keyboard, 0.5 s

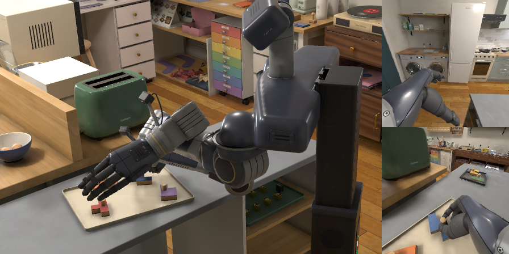R -219 1001 1882, -46 83 31, 56 0 83, 4, tips 15 32 124, 16 58 125, 7 44 72, -10 40 64, -21 39 57. L -232 677 1238, -64 74 21, 53 22 82, 96, tips 15 12 123, 21 -106 124, 4 -106 125, -13 -107 122, -28 -104 102. Base. Camera 1038, -2 41 91, 100 5 0

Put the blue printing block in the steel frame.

R> d4 r32 w4 q1 x4 middle 0 0 -5 ring 0 0 -5 little 0 1 -3
